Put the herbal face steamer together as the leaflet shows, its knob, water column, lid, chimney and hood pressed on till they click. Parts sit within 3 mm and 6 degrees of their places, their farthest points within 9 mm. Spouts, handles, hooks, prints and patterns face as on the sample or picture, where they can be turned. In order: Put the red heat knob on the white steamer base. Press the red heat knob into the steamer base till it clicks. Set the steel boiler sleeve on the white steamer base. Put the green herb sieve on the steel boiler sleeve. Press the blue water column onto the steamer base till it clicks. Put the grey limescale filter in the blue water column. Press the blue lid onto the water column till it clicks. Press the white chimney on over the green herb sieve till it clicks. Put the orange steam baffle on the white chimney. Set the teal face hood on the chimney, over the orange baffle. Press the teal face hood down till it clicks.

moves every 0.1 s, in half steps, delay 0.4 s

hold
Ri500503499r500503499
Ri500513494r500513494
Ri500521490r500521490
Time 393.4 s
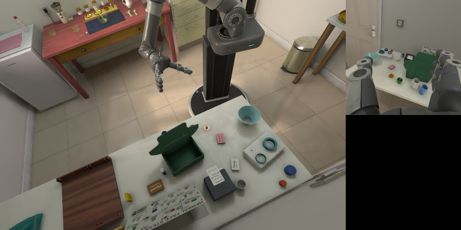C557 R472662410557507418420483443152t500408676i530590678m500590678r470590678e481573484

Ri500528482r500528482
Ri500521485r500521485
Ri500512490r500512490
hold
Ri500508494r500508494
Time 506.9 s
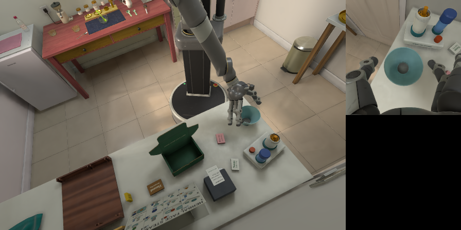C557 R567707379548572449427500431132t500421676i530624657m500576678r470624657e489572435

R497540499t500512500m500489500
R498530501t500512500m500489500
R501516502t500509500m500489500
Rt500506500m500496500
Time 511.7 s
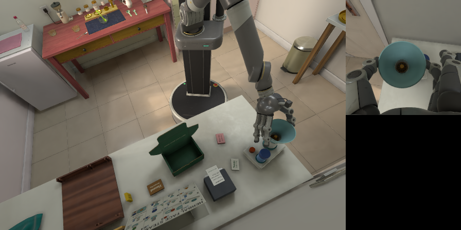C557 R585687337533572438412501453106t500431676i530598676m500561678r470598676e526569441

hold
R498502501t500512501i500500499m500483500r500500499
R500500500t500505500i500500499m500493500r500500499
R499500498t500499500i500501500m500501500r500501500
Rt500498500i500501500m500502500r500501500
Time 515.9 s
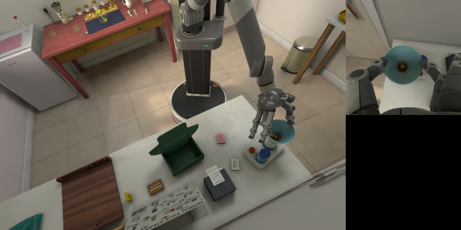C557 R585681339533572438412500453081t500447676i530623658m500551678r470625657e527565446

R498524501
R498528501
R498534501m500502501
R498538501m500503501
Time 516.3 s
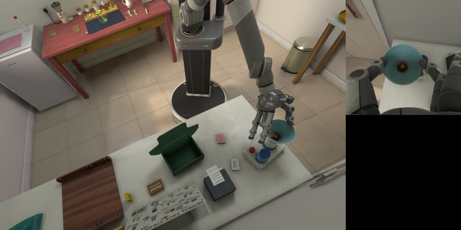C557 R585682339533571438412500453080t500447676i530623658m500550678r470625657e526566445

R498540501t500499500m500505501
hold
R498540501m500506501
R498542501t500498500m500507501
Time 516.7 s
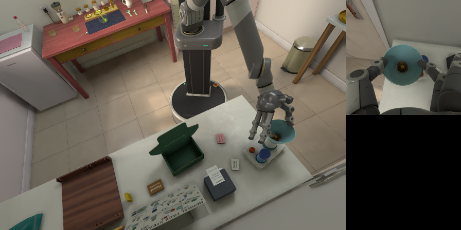C557 R585682338534570437412500453078t500447676i530623658m500548677r470625657e525567443

hold
Rm500508502
Rt500498501m500509502
hold
R502498495503500501500t500497501m500510501
R501480497503500503500m500510501
R498462501t500493501m500514500
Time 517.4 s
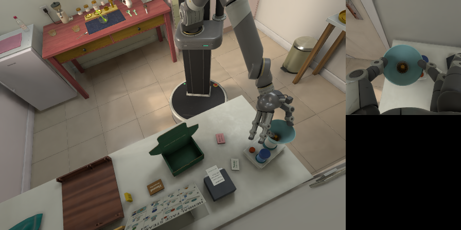C557 R585682338534570437412500453078t500447675i530623658m500548677r470625657e525567443

R492448510t500488500m500518499
R488446517t500482500m500515499
R483450534m500509499
R475452551m500502499
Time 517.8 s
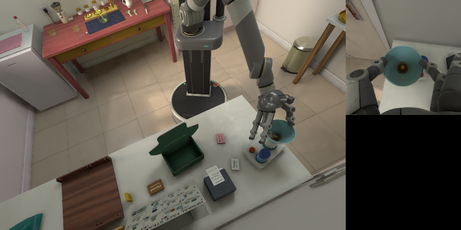C557 R586680338533571438412500453087t500446676i530623658m500556679r470625657e527564447

R470452555
R473460547
R481474535
R488484523
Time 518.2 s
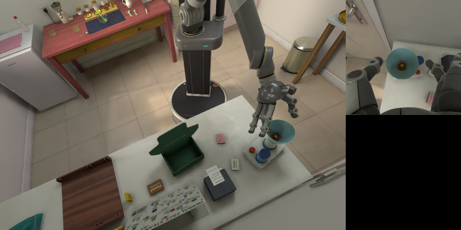C557 R582668344533571438412500453118t500430676i530623658m500571678r470625657e524556457

R493494510
hold
hold
hold
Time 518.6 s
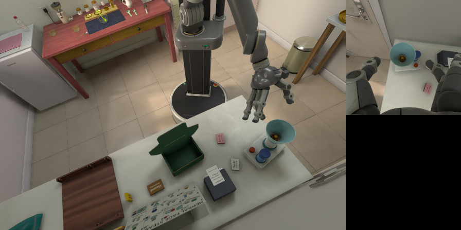C557 R577660353533571437412500453120t500427676i530623658m500570678r470625657e519549466

hold
hold
hold
R501500502
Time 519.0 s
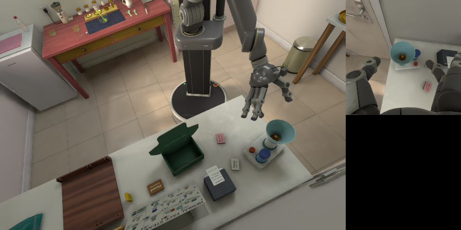C557 R577660354533571438412500453120t500427676i530623658m500570678r470625657e519549466

hold
R500500500
hold
hold
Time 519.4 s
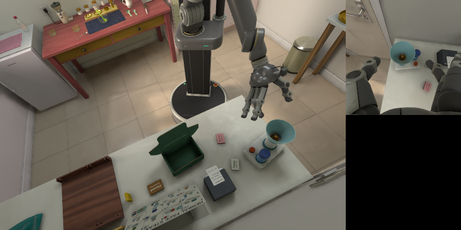C557 R577660354533571438412500453120t500427676i530623658m500570678r470625657e519549466

hold
hold
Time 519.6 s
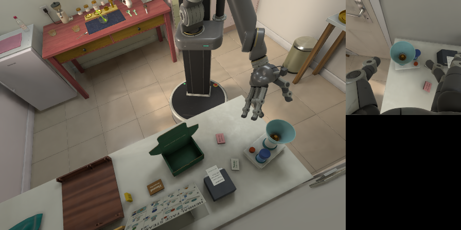C557 R577660354533571438412500453120t500427676i530623658m500570678r470625657e519549466

hold
hold
hold
hold
hold
hold
hold
hold
hold
hold
hold
hold
hold
hold
hold
hold
hold
hold
hold
hold
hold
hold
hold
hold
hold
hold
hold
hold
R500500500
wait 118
done
